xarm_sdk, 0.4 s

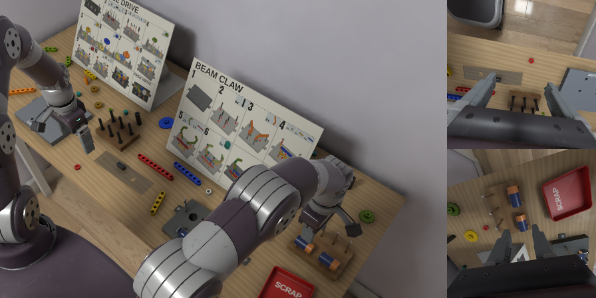R 528 -228 122, 0 0 -100, -100 6 0, 40. L 337 416 138, 0 0 -100, 0 100 0, 94. Base. Camera 15 -377 1029, 48 40 -78, 65 -76 0
right.set_servo_cartesian([527.9, -228.4, 122.5, -179.9, -0.1, -93.5])
right.set_gripper_position(363)
left.set_servo_cartesian([336.8, 416.4, 138.1, 180.0, -0.1, 180.0])
left.set_gripper_position(850)
base.move(0.0, 0.0, 0.0)

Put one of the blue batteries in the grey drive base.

right.set_servo_cartesian([537.8, -219.6, 82.1, -179.7, 0.3, -89.9])
left.set_servo_cartesian([337.0, 416.3, 138.0, 180.0, -0.1, 180.0])
